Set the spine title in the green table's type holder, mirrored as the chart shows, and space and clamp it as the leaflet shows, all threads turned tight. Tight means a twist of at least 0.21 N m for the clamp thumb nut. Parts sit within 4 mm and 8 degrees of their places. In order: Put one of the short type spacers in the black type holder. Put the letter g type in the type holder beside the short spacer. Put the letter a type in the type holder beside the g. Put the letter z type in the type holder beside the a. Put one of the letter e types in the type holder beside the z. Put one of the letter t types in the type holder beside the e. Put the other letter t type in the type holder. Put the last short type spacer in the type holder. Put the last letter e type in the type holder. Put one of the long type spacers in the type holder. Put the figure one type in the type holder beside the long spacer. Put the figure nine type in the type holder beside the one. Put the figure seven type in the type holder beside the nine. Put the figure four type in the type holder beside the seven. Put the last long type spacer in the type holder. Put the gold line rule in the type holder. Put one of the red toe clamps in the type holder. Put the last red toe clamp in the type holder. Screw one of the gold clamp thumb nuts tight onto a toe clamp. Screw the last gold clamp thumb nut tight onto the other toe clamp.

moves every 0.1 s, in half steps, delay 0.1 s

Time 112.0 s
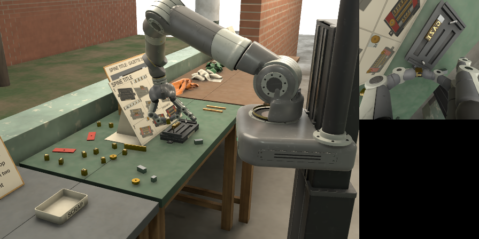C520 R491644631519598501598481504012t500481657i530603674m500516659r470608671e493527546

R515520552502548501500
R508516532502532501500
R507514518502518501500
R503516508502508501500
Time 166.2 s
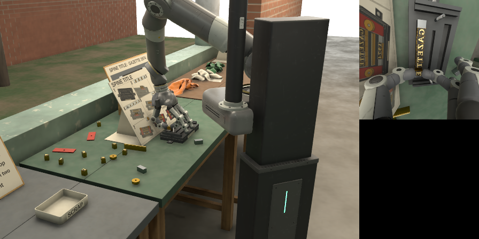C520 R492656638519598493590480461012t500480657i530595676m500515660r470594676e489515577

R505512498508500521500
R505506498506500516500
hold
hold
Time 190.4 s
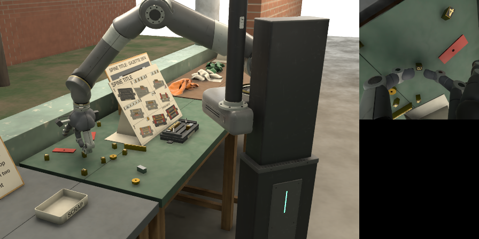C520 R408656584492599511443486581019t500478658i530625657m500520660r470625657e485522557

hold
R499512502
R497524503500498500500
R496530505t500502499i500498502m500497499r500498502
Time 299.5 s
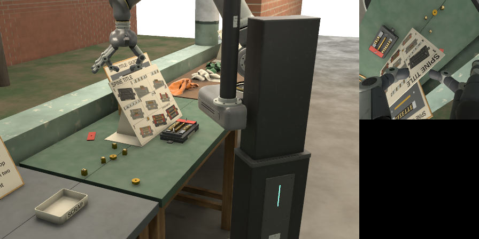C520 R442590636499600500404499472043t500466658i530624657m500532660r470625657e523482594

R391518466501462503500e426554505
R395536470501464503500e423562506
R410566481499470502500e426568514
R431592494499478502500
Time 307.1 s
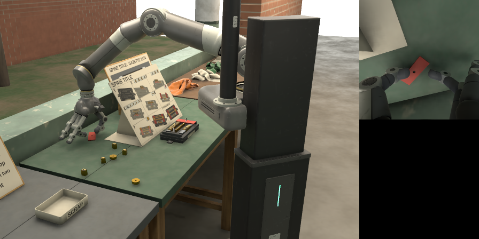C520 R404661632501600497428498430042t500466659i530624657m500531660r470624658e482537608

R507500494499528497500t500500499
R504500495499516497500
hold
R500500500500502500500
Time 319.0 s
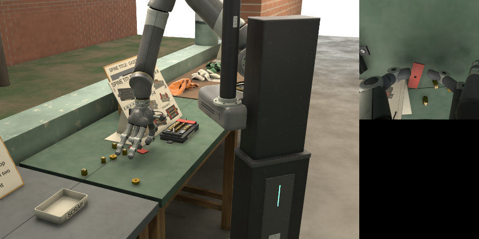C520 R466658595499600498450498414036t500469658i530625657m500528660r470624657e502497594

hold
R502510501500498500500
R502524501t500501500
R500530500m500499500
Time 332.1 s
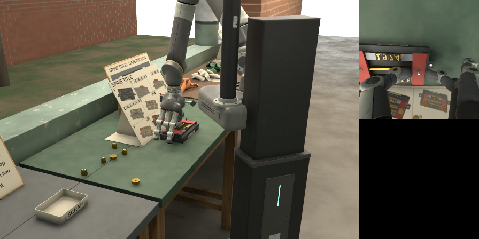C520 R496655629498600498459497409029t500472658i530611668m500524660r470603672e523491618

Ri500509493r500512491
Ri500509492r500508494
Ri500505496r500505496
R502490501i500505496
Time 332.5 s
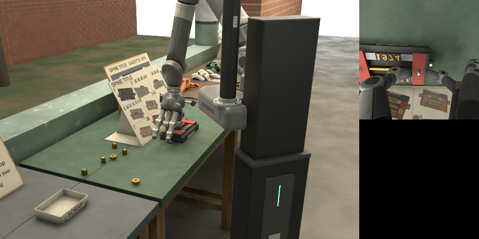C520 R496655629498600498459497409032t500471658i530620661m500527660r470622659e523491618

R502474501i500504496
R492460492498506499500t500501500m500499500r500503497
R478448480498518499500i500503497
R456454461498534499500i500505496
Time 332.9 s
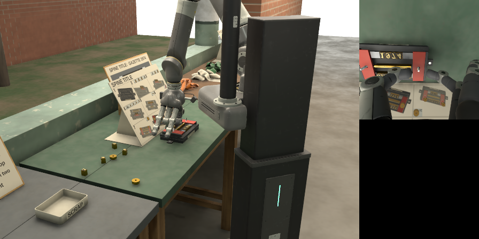C520 R496649629498600497458497409032t500471658i530621660m500526660r470621660e527487615

R432472440497554501500
R417486429497566501500i500502498
R414494426497568501500
R415498424499568502500
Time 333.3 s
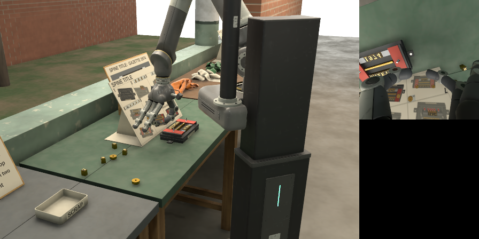C520 R482642617497600497427496432030t500472658i530625657m500526660r470622660e523484602

R414498426499568502500
R412500425499566502500e452516419
R414502426498566504500
R415506424500568504500
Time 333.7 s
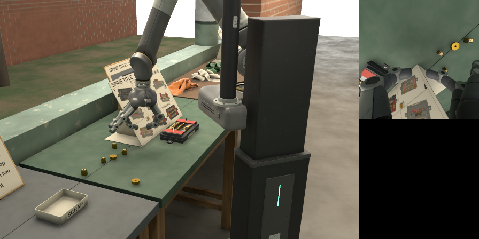C520 R463642601495600499403495478030t500472658i530624657m500526660r470622660e512487586

R416512427501566503500
R424524433501558503500
R442538449500546504500
R461544468500532504500
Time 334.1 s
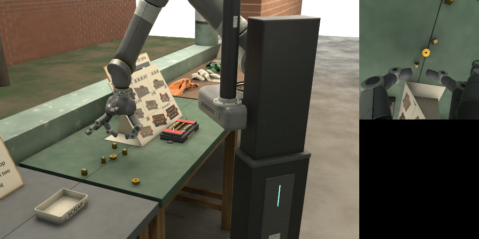C520 R444645584494600502404494528030t500472658i530624657m500526660r470622659e502495567

R478540484499518502500
R491532496499508502500
R498524504499504502500
R500514504
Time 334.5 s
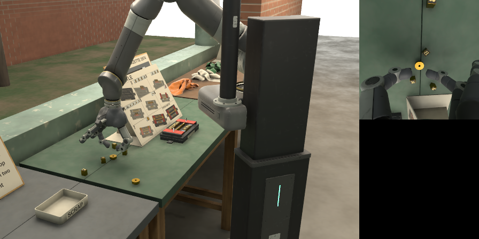C520 R438654580494600503411493544030t500472658i530624657m500526660r470622659e495503562

hold
hold
hold
hold
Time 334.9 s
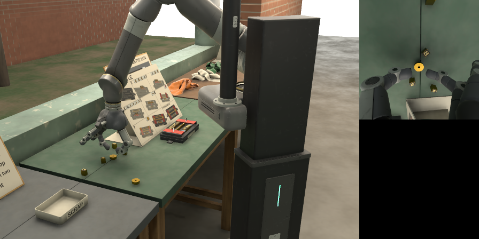C520 R438656580493600503411492545030t500472658i530624657m500526660r470622659e494504562

hold
R499512502
R498524504m500499500r500503497
R497532503t500502499i500498501m500496499r500502498
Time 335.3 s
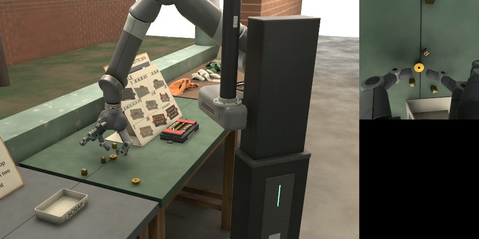C520 R438658580493600503411492545030t500472658i530624657m500526660r470622659e494504563

R497530501t500500499i500500499m500499500r500503497
R499516502t500503499i500499501m500496499r500502498
R500504500t500501500i500502499m500501500r500505496
hold
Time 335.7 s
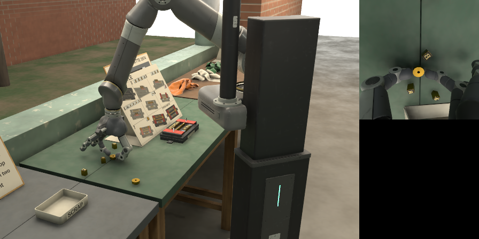C520 R437663581493600503411493545026t500473657i530624657m500523660r470621661e490509564

R500500500t500503501m500496501r500503497
Rt500505500
Rm500495500
Rt500499500m500498500
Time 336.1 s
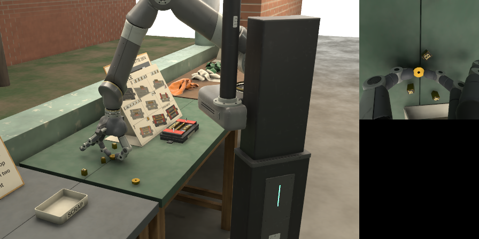C520 R437663581493600503411492545021t500476658i530625657m500520661r470624657e490509564

Rt500501499i500499501m500496498r500499501
Rt500502498i500496503m500494497r500494505
Rt500503498i500495504r500493506
Rt500503499i500495504r500492506
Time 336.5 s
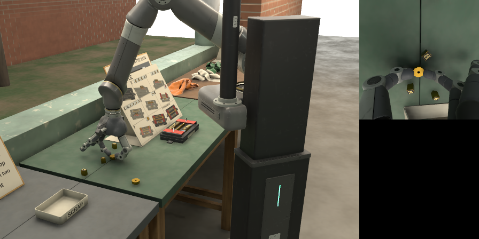C520 R437663581493600503411492545020t500476658i530622660m500519660r470621660e490508564

Ri500493505r500493505
Ri500493505r500495504
Ri500494504r500497502
hold
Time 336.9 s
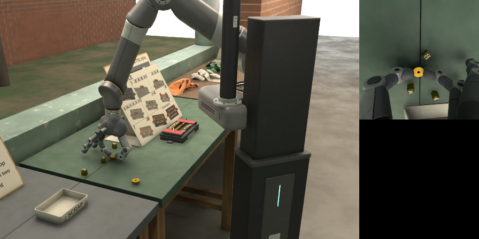C520 R437663581493600503411492545019t500476658i530614665m500519660r470614666e490508564

R500498500
R500492500
R500476500t500504499i500499501m500495498r500499501
R504462500t500504498i500497502m500494498r500497502
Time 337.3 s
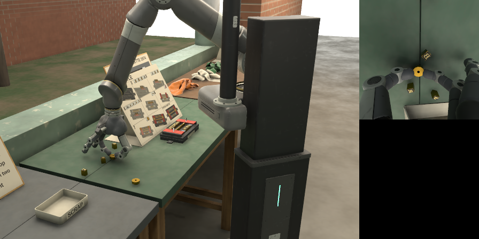C520 R437661581493600503411492545019t500477658i530612666m500518660r470612667e491508564

R515448496500504500500t500505498i500496503m500493497r500496503
R530438491500506500500i500495503m500492497r500495503e546452474
R561436480500512500500t500506497i500494504m500491496r500494504e562442468
R590442473501520498500i500494504m500490496r500494503e575436472
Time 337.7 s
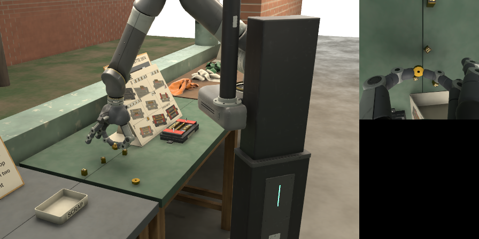C520 R442649579492600503413492548018t500477658i530607670m500518660r470607670e498500561

R605450484501530498500t500507497i500493504m500489495r500494503e580440476
R610458504501542498500t500508496m500488494r500494503
R606476532501556498500i500496502r500494503
R598494560499568497500i500496502
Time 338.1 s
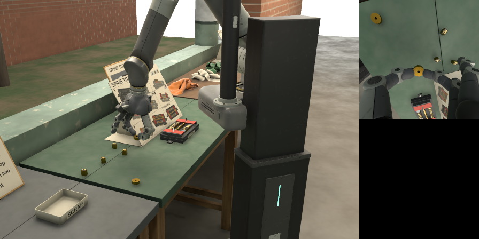C520 R465639578493600505429492570018t500477658i530600674m500518661r470600674e516486556

R587508581499576497500
R575514593501576498500i500497501r500498501
R568516601501570498500
R562516605501562498500i500498501r500498501
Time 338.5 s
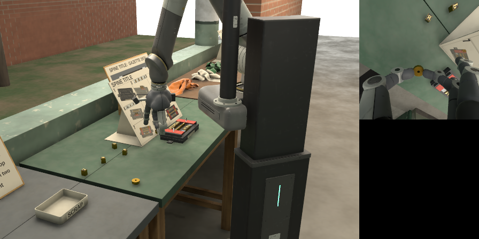C520 R484640596497600507477493597018t500477658i530596676m500518661r470596676e519483561

R556512607501556498500
R551508609501550498500
R548504612501542498500e475514557
R543502612501536498500e477516558
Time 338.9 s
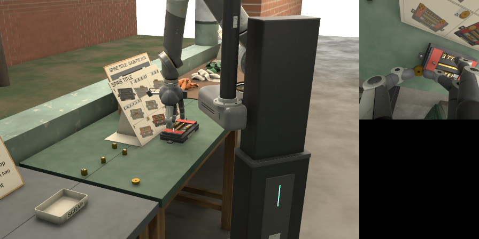C520 R496643620501600507519493598018t500477658i530595676m500518661r470595676e514485575

R541500613503532499500e480518561
R539500612502530501500e483520560
R536500605502528501500e484524556
R530500591502524501500
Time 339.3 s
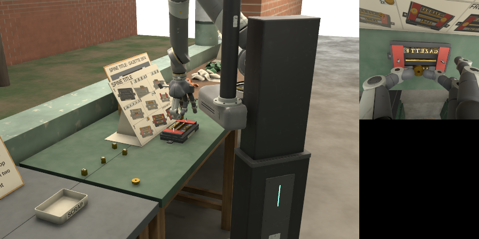C520 R505643645503600506543493590018t500477658i530595676m500518661r470595676e510489589

R524502571503518499500
R518506549501512498500
R509508530500508500500
R505510518
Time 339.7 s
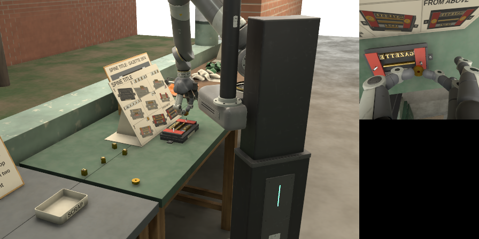C520 R510644660504600506554493584018t500477658i530595676m500518661r470595676e507493598

R502512510502502501500
R502512505
R501508503
hold
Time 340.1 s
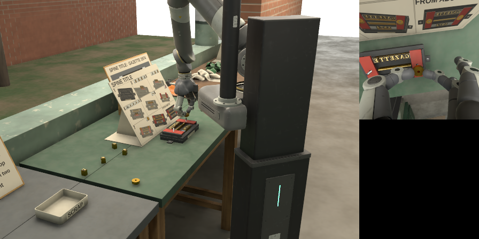C520 R510647662504600506555492583018t500477658i530595676m500518661r470595676e506496602

hold
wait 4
R501504498
R501510498
R501512498
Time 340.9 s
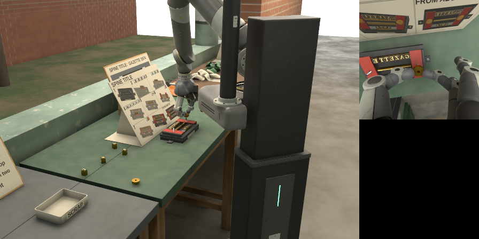C520 R510647661504600506555492583018t500477658i530595676m500518661r470595676e506496603

R500510500
R502512501
R500512500498504499500
R500508500498528499500
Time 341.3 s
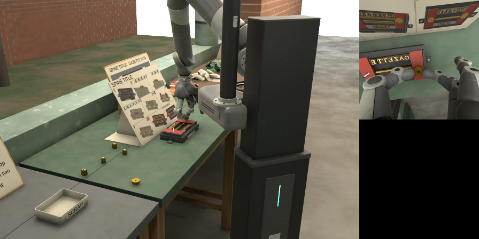C520 R510650661504600506555492583018t500477658i530595676m500518661r470595676e505497604

R501504498500554500500
R501502498502580501500
R501502498500600500500
R501502498500604500500
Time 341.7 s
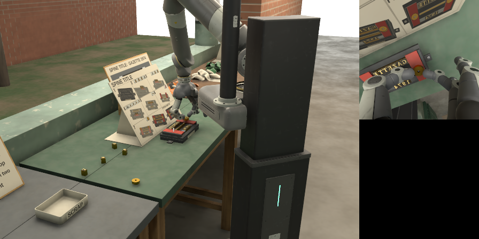C520 R510651661506600504583493556018t500477658i530595676m500518661r470595676e499502601

R499502497500594500500
R499502497500556500500e473530482
R499502497500518500500
hold
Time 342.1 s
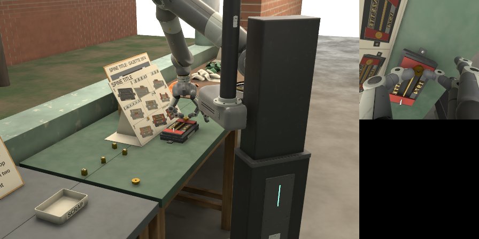C520 R510651661507600499600493495018t500477658i530595676m500518661r470595676e491510596

hold
R501508498t500504498m500494497
R501514498501500498500t500501500m500499500
R501514498t500498500m500501500
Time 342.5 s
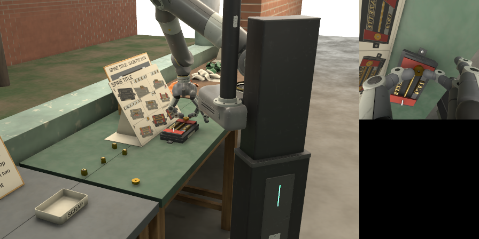C520 R510651661507600500600493493018t500477657i530595676m500519660r470595676e491510595

R500512500t500497501m500503501
R491512501499498502500t500495501m500504502
R482510497499498506500t500491502i500509496m500510502r500508496
R474506480t500495500i500517491m500508501r500518490
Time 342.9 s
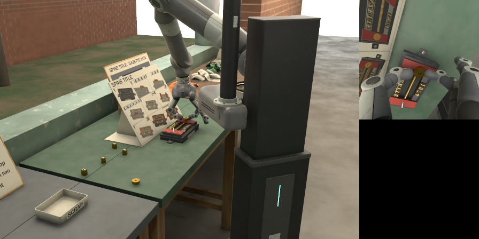C520 R509653661507600500600493493027t500474658i530595676m500524661r470595676e490512596

R476504464i500521487r500520488
R518502469i500518487m500499499r500518488
R558500488500500500500m500497498r500513490
R542500518i500508493m500497499
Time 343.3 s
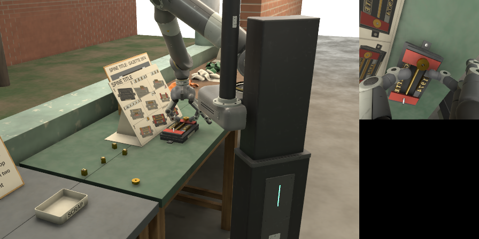C520 R510654655505600500600495494038t500470657i530618662m500531661r470618663e491509593

R504498541r500504496
R503500554t500502500r500502498
R515500552i500502499r500502499
R485500535t500504499
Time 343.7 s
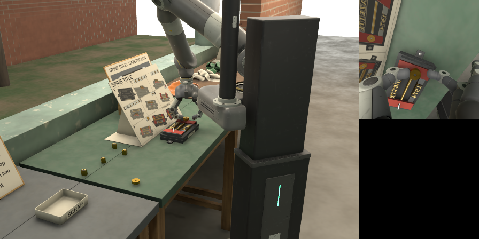C520 R513654664505600500600495494037t500468658i530624658m500528660r470624657e492510600

R443500510
R454500480t500501500
R496500459
R501500448
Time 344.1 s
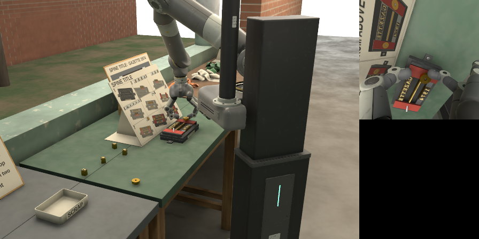C520 R507654664506600500600494494037t500471658i530625657m500531661r470625657e490513599

R487500449m500496499
R517500466m500495499e504488485
R558500488m500495499
R544500519m500499500
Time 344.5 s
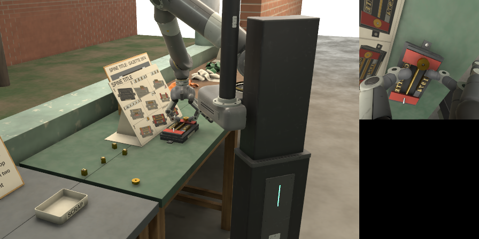C520 R510654655505600500600495494034t500471658i530625657m500527660r470625657e491509593

R504500541
R502500555m500501500
R516502553t500502499
R485500535
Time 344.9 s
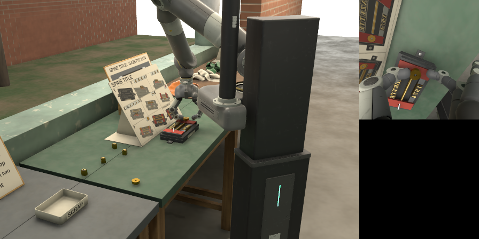C520 R513654664505600500600495494036t500468659i530625657m500527660r470625657e492510600

R442500508t500503499
R457500479
R498500460
R498500449t500499500
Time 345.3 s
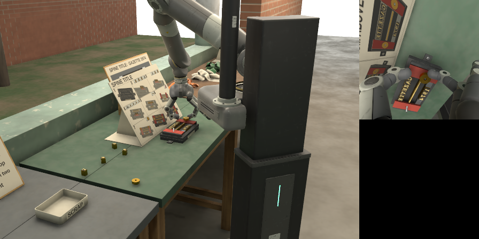C520 R507654664506600500600494494037t500471658i530625657m500530661r470625657e490513599

R485500448t500499500m500496499
R518500464
R559500489m500495498e514486517
R545500522m500499500
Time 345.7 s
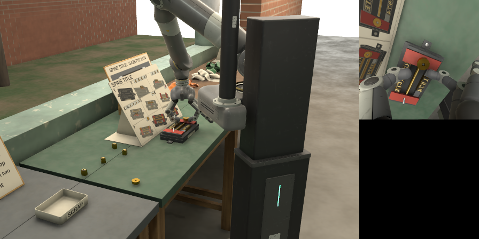C520 R510654655505600500600495494034t500470658i530625657m500527660r470625657e491509594

R503500543
R501500553t500502500
R515500552m500501500
R485500535
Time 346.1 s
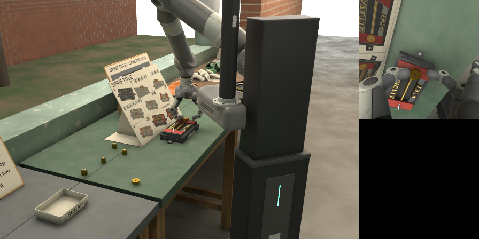C520 R513654664505600500600495494036t500468659i530625657m500527660r470625657e492511600

R444500509t500504499
R457500479t500501499
R496500459
R498500449
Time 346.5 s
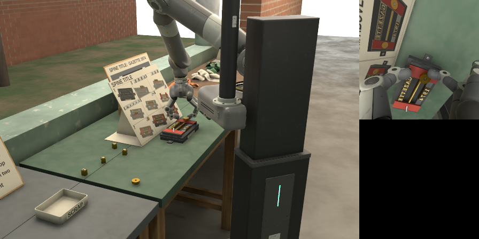C520 R507654664506600500600494494036t500471658i530625657m500531661r470625657e490513599

R486500451m500496499
R517500466m500495499
R558500488m500495498
R544500519m500499500
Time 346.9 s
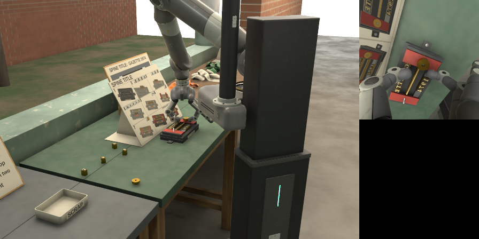C520 R510654655505600500600495494033t500471657i530625657m500527660r470625657e491509594

R504500541
R503500554t500501500
R516500553t500502500
R485500535t500503500e488522508
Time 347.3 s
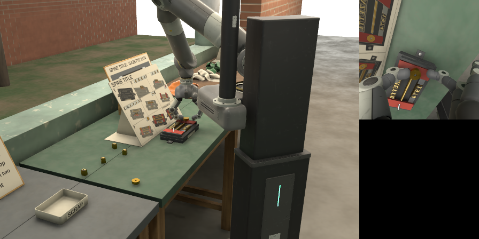C520 R513654664505600500600495494036t500468658i530625657m500527660r470625657e492510600

R443500510e477524477
R455500478
R496500459t500500499
R499500447t500499500m500498499
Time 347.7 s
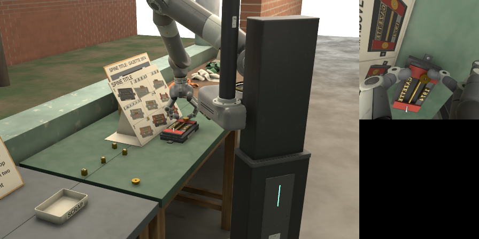C520 R507654664506600500600494494036t500471658i530625657m500530661r470625657e489514598

R485500448
R517500466500496500500m500496498
R560500491500492500500m500495498
R546500520500490500500m500499500
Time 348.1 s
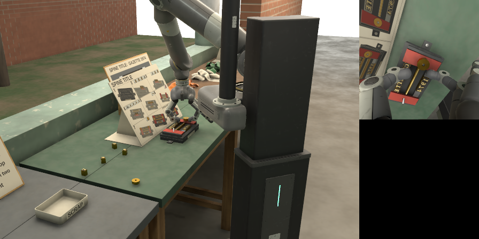C520 R510654655505600500600495496034t500470658i530625657m500528660r470625657e491510593

R501500542500490500500
R496500555501490498500t500502500
R509500554498490499500t500503499
R480498531500490500500
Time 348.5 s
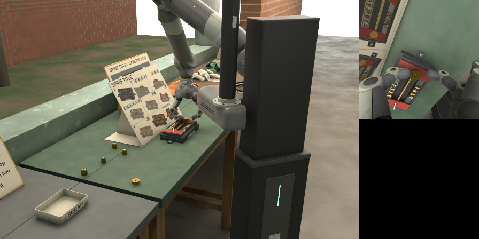C520 R513654664505600500600495504036t500468659i530625657m500527660r470625657e493510600

R441500501500490500500t500504498
R457500473500490500500t500501499
R502500460500490500500
R510500447499490502500t500499501
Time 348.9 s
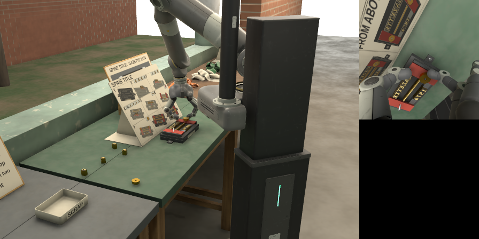C520 R507654664506600501599494512036t500471657i530625657m500530661r470625657e491511599

R500500445500490500500e503482468
R525500472500490500500m500495499e511484496
R559502504500490500500
R539500530500490500500m500499500
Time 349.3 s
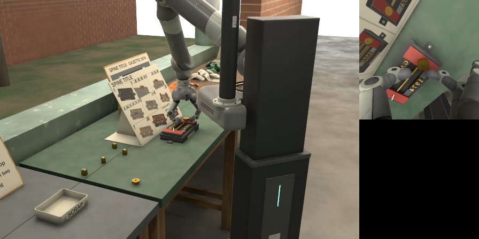C520 R511654656505600501598495520034t500470658i530625657m500527660r470625657e494507596

R493498541500490500500
R484500552501490498500m500501500
R496500555500492500500t500503499
R474500526500492500500
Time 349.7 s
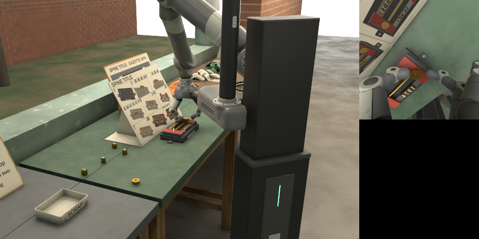C520 R512654665505600501596495528036t500468659i530625657m500527660r470625657e495508602

R443500486500490500500t500504498
R463500464500488500500t500501499
R512498462500490500500
R523500451499492502500
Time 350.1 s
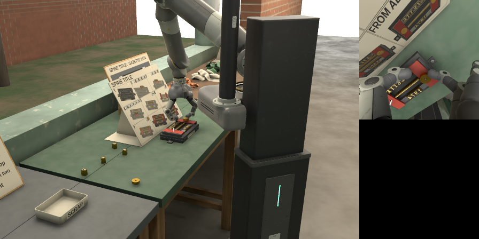C520 R506654663505600502593495536037t500471657i530625657m500531661r470625657e493509600

R507500444502492501500m500496498
R496500463500494500500m500495498
R497500488m500494498
Rm500498500
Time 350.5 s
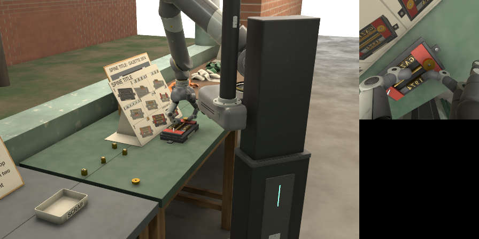C520 R508654654504600502591495541034t500471657i530625657m500528660r470625657e496504597

hold
R506500502
R536500518500496500500m500501500
R560500532500492500500
